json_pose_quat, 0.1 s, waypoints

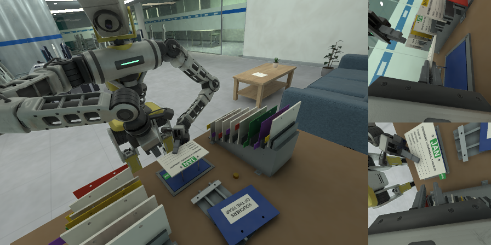R 396 -87 194, -19 25 -95, 97 -8 -21, 19. L 342 9 83, 70 -71 0, 0 0 -100, 4. Base. Camera 795 -216 544, -71 45 -54, 59 80 -11
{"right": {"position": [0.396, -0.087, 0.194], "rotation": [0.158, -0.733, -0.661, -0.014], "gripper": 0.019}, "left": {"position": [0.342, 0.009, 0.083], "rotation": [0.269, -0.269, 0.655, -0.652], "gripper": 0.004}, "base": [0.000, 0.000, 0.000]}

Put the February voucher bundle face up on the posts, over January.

{"right": {"position": [0.416, -0.161, 0.213], "rotation": [0.083, -0.723, -0.686, -0.007], "gripper": 0.022}, "left": {"position": [0.341, 0.009, 0.078], "rotation": [0.267, -0.266, 0.657, -0.653], "gripper": 0.000}}
